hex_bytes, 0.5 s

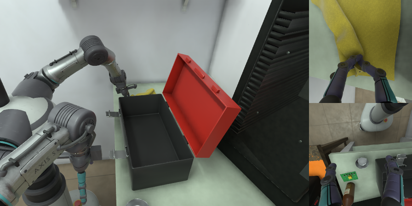R -131 413 272, 0 100 0, -18 0 98, 83, tips 0 -50 96, 8 49 97, -8 49 97. L -104 605 879, 22 94 27, 15 24 -96, 0, tips 0 0 94, 8 -2 98, -8 -11 95. Camera 634, 4 57 82, 100 -6 0

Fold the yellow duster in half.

8008008008008008000008008008008008008008008008008008008008008008008B4800AA594780055C908800654890
